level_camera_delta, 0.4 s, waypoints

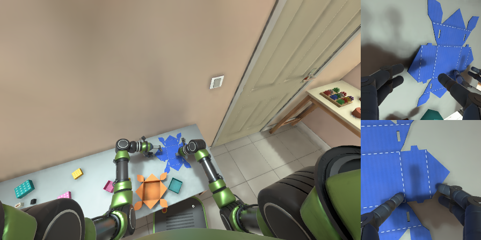R 34 879 354, 5 96 29, 97 -12 22, 60, tips 0 -40 145, 12 38 146, -12 38 146. L -168 843 343, 42 90 10, 87 -44 22, 59, tips 0 39 145, 12 -37 147, -12 -38 147. Base. Camera 903, 0 81 59, 100 0 0

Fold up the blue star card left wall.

R500508498500500498512t500489501i500500500m500500500 L503522501505500485501t500500500i500500500m500500500 B500500500
